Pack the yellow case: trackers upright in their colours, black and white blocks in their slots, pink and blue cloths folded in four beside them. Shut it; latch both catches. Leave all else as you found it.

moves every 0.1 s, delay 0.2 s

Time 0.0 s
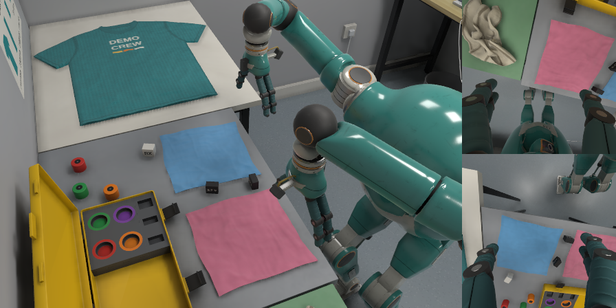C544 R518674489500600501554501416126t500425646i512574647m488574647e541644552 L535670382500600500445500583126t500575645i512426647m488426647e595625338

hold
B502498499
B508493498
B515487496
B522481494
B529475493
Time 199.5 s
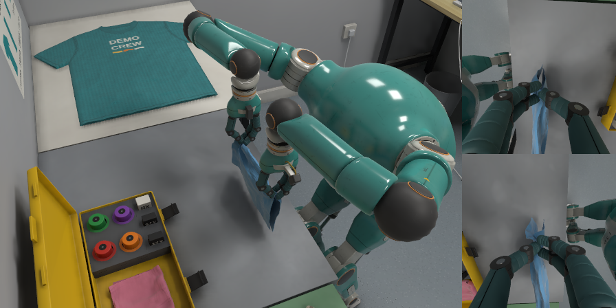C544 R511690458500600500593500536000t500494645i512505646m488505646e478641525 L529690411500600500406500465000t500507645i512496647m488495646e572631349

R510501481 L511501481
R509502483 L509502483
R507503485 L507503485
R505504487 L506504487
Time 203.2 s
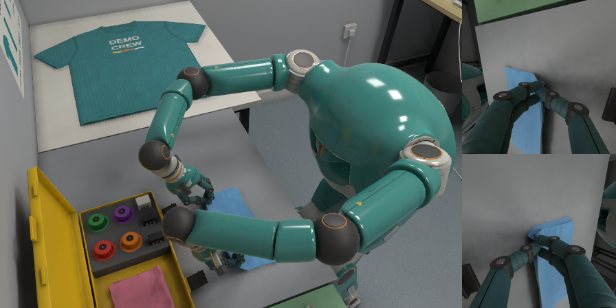C544 R484720432546587517581450531000t500494645i512505646m488504646e473669496 L502720385546587518419550469000t500507645i512496647m488495646e547660358

R500499500499500504500t500488500i500513500m500513500 L500499499499500503500t500511500i500487500m500488500
R499498500498500505500t500483501i500517501m500517501 L500499500498500505500t500516500i500483500m500484500
R499498499498500506500t500483501i500516501m500517501 L499498501498500506500t500517501i500484501m500485501e508489494
R500498499498500506500t500491500i500509500m500509500e499492504 L499498500498500507500t500508500i500491500m500492500
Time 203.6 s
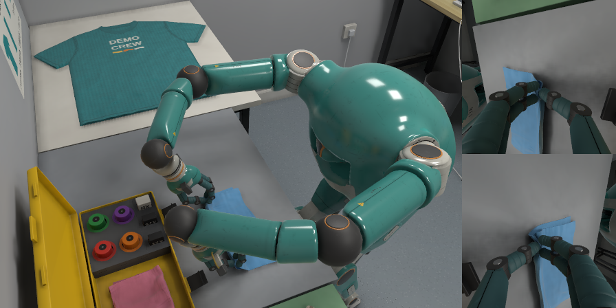C544 R483720433542589516583455532011t500485645i512514646m488514646e473667497 L501720385543589516417546468012t500515645i512486646m488486646e549659357

R500499500498500506500t500497500i500503500m500503500 L499499499497500506500m500497500
R499499500498500505500 L499499500498500505500i500499500
R499499499498500504500 L499498500499500504500
L500500500499500503500
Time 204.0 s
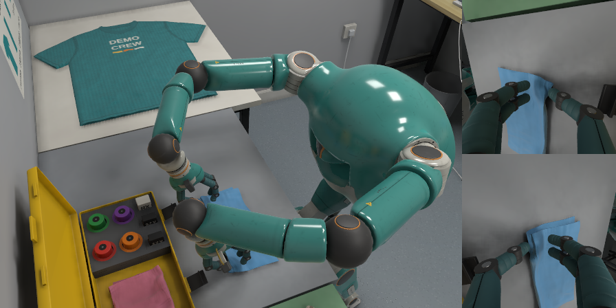C544 R483720432534593513587464533029t500476645i512522646m488522647e473665499 L501720384534593513413537467028t500523645i512478646m488478646e552655354

L500500500
hold
hold
R501497501499500502500 L501498500499500501500
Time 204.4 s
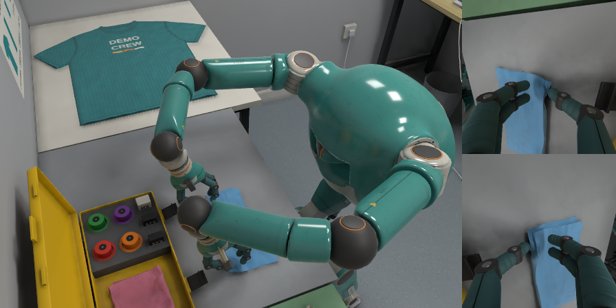C544 R483720432532594512588465533029t500476646i512522646m488522647e473664500 L501720384532594512412534467028t500523645i512478646m488478646e553655353

R502495501499500503500 L502495500499500502500
R503491501498500505500 L503491501498500504500
R503488501497500506500 L503488502498500506500
R503485500497498507500 L505486503497499508500
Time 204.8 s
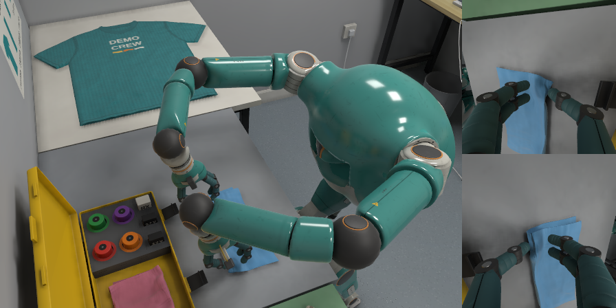C544 R484718432528595511589470534029t500476646i512522646m488522647e473663501 L501717385529595511411530466028t500523645i512478646m488478646e555653352

R504485499497496508500 L507486504496496508500
R503487497496494508500 L509488507496493508500
R502491496496491507500 L511491510497491507500
R500494494497488505500 L512494511497488505500
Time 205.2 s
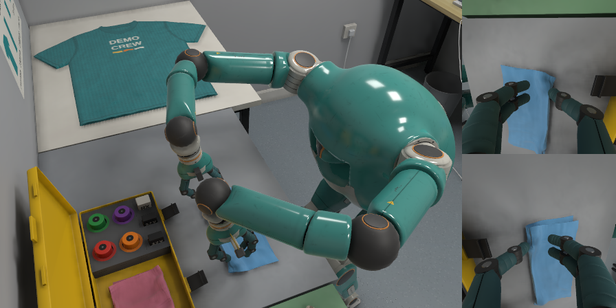C544 R485711432516598507590483540029t500476646i512522647m488522647e473658503 L504712386516598507410518460028t500523645i512478646m488478646e561647348

R500496492497486504500 L513496512497486504500
R500497491497485504500 L513497513497485504500
R500497491497484505500 L513498514497485504500
R500498491497484505500 L513498514497485504500e506489500
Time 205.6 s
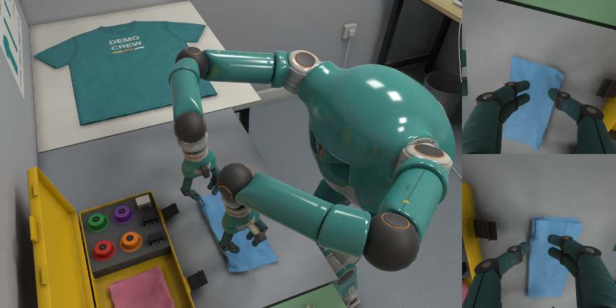C544 R484709429508600504581491558029t500476646i512522647m488522647e474657501 L509710392508600504419509442028t500523645i512478646m488478646e566644346

R500498491497485504500 L512498513498484504500e506488501
R500499492498485503500 L510498513498484503500
R501500491499484502500 L509499513498484502500
R502499490499484501500 L507500513499484502500
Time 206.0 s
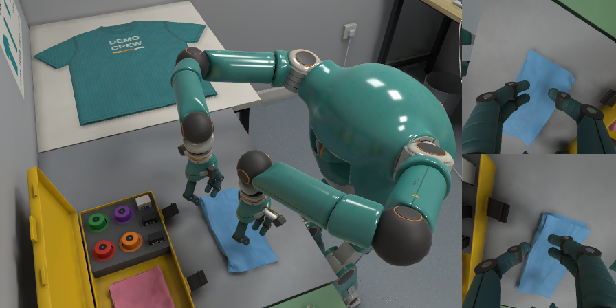C544 R484709425501600501565498576029t500476646i512522647m488522647e474656499 L515709397501600501435502424028t500523645i512478646m488478646e569639346

R503500491499484500500 L505501513500484501500
R504501491499484500500 L503501513500484500500
R505502490499484500500 L503501513500484500500
R505502490500484500500 L503501513501484501500
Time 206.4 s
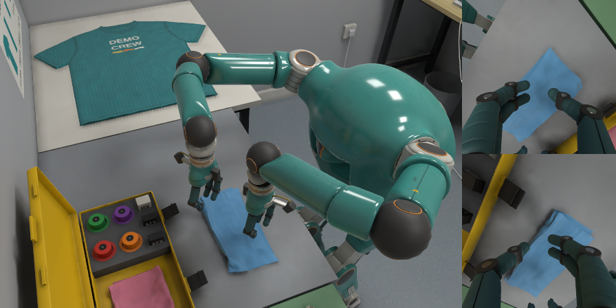C544 R486709421501600500544500590029t500476646i512522647m488522647e475657495 L517709403499600500455500411028t500523645i512478646m488478646e567637348

R505501490500484500500 L503501513501484501500
R504501490500484500500 L502502512500483500500
R504502491500484499500 L501502511500484500500
R505502492500484499500 L499502510500484501500
